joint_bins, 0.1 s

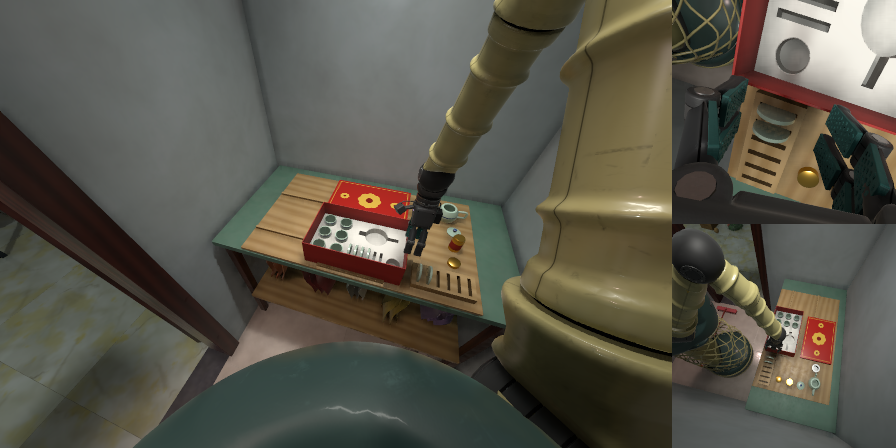R joints 148 11 -17 129 3 -28 -81, 503 -371 172, -15 8 -98, 83 -52 -17, 73. Torso joints 644. Base. Head -14 47. Camera 127 -20 732, 67 -17 -73, -25 -97 0

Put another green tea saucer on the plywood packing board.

125 123 136 125 132 128 134 165 129 128 128 128 128 128
